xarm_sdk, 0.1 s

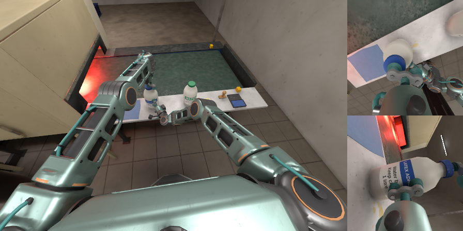R 696 60 89, 92 40 -2, 2 1 100, 0. L 726 61 216, 0 0 -100, -63 -77 0, 40. Camera 121 -9 758, 55 -7 -83, -13 -99 0
right.set_servo_cartesian([695.7, 60.1, 89.1, 91.4, 0.2, 113.4])
right.set_gripper_position(0)
left.set_servo_cartesian([725.6, 60.5, 216.1, -179.9, -0.2, -39.2])
left.set_gripper_position(850)

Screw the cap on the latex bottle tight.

right.set_servo_cartesian([695.3, 60.1, 89.9, 91.5, -0.1, 113.5])
left.set_servo_cartesian([728.1, 64.1, 220.1, -180.3, -0.3, -39.1])
